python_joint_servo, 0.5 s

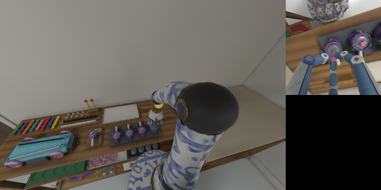R joints 12 3 7 132 0 45 -49, 364 -28 891, -1 1 -100, 73 69 0, 12, tips 0 -12 146, 12 7 146, -14 8 146. Torso joints 454. Base. Camera 22 132 1486, 73 -17 -66, -22 -98 0
arm.servo_j([0.218, 0.056, 0.121, 2.312, 0.003, 0.783, -0.855])
arm.gripper.move(0.012)
arm.move_thumb(0.000, -0.012, 0.146)
arm.move_index(0.012, 0.007, 0.146)
arm.move_middle(-0.014, 0.008, 0.146)
torso.move(0.454)
base.move(0.000, 0.000, 0.000)

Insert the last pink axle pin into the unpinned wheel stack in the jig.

arm.servo_j([0.216, 0.082, 0.120, 2.331, -0.001, 0.738, -0.849])
arm.gripper.move(0.000)
arm.move_thumb(0.000, -0.004, 0.142)
arm.move_index(-0.002, 0.000, 0.139)
arm.move_middle(-0.001, 0.001, 0.139)
